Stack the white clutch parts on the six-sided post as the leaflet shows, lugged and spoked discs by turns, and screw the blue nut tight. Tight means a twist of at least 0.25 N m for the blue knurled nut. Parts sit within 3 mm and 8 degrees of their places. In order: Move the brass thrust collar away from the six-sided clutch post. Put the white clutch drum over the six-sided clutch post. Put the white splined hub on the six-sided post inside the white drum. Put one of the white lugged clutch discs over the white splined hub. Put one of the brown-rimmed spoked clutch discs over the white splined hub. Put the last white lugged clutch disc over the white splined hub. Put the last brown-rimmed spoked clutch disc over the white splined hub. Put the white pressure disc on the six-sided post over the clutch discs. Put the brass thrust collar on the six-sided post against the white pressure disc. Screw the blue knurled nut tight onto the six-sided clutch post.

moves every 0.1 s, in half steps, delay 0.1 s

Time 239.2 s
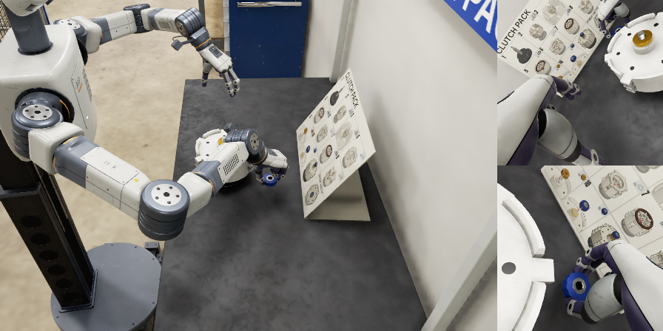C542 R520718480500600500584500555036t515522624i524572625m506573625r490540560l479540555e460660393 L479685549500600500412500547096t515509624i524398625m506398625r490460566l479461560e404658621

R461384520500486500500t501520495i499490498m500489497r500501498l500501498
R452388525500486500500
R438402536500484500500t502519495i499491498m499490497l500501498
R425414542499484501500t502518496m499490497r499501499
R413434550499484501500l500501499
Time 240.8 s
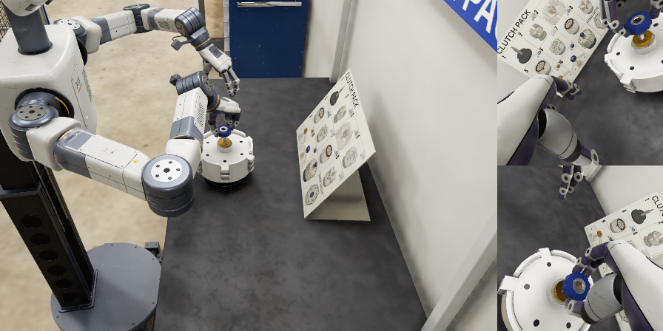C542 R485689499500600500569500573036t515521624i524572625m506573625r490543556l478542551e465647397 L479685549500600500412500547096t515509624i524398625m506398625r490460566l479461560e404658621

R499510501
R499512501
R500510500
R500510500
R500508500
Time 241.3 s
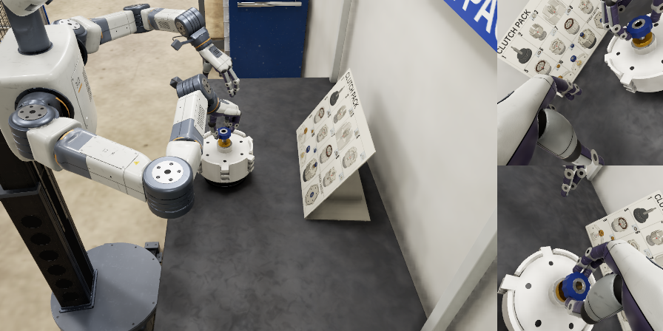C542 R485692499500600500569500573036t515521624i524572625m506573625r490543556l478542551e465648397 L479685549500600500412500547096t515509624i524398625m506398625r490460566l479461560e404658621

R500508500
R500506500500506500500
R500504500500542500500
R499502501499582501500
R500502503500608500500
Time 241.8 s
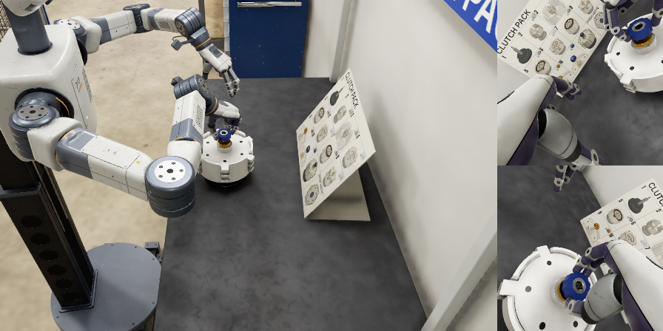C542 R485693499500600500581500559036t515522624i524572625m506574625r490543556l478542551e465649399 L479685549500600500412500547096t515509624i524398625m506398625r490460566l479461560e404658621

R500502503500614500500e533492600
R499502501500614500500e530462609 Le497494503
R499502501499614501500e521428611 L500500500e499494501
R499504501499616501500e511408612
R499502501497610500500e500414603
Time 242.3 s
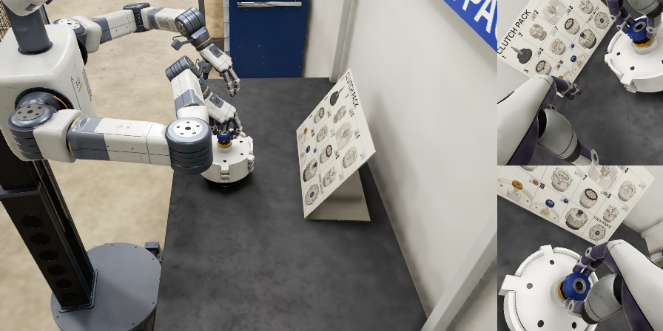C542 R485693499500600501594500465036t515522624i524572625m506574625r490543556l478542551e472642423 L479685549500600501412500547096t515509624i524398625m506398625r490460566l479461560e404657621

R499502501497576500500t503519495i498490498e496442569
R499502501499532501500
hold
hold
R497500500t502516497i499491499m500491498e499492501
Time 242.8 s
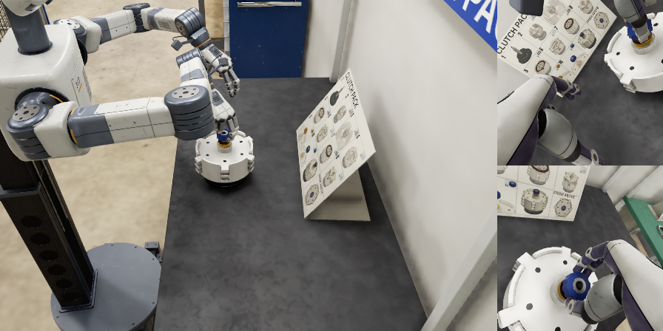C542 R486693499501600500571500429036t516522624i524573625m506574625r490543556l478542551e472630437 L479685549500600500412500547096t515509624i524398625m506398625r490460566l479461560e404657621

R500500500t500506499i500497499m500497499e497482503
R514504498t499499500i500501500m500501500e496474501
R530508494t499497500i500503500m500503500e494470503
R543508490t500496500i500506500m500506500e493468501
R550504486t501492500i500511500m500511500r500499502l500499503
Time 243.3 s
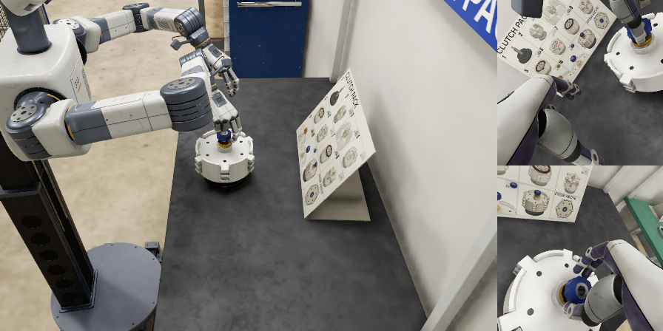C542 R489694499500600500571500429047t514513624i524575625m506575625r490543556l478542551e471626437 L479685549500600500412500547096t515509624i524398625m506398625r490460566l479461560e404657621

R552502474t502495500r500498506
R544502459i500506500r500498504l501498506
R522502447t499504500r500497504
R497502443t495507500i500501500r500498504l500500503
R471502454t491507500l500500502
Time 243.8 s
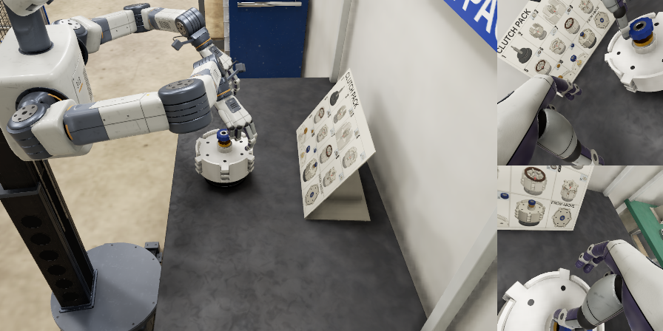C542 R498694492500600501570500429066t526504624i524585625m506585625r490540562l479539557e471623432 L479686550500600500412500547096t515509624i524398625m506398625r490460566l479461560e404657621

R449504471t488503500l500500502
R439504502t487496500r500501502e497484508
R446504530t486489500e496472539
R474504554t491486500e498482559
R502504561t496486500e501498557
